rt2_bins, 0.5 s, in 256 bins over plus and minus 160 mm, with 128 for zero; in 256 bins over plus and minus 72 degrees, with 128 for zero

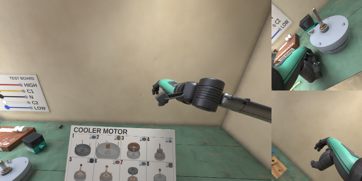R 519 -145 1178, 57 11 -82, 80 14 58, 43, tips 15 18 124, 24 75 125, 6 75 125, -10 40 66, -21 39 59. L 406 621 818, -1 0 -100, -99 15 1, 11, tips 18 -28 107, 17 -65 108, 6 -44 71, -10 -42 62, -22 -41 56. Base. Camera 136 -9 1369, 93 -9 -37, -9 -100 1

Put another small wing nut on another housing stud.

0 128 128 128 128 128 128 142 128 128 128 128 128 128 128 128 128 128 128 128 128 128 128 127 126 126 128 128 130 225 127 127 128 128 128 128 128 128 130 128 128 129 129 128 129 128 128 128
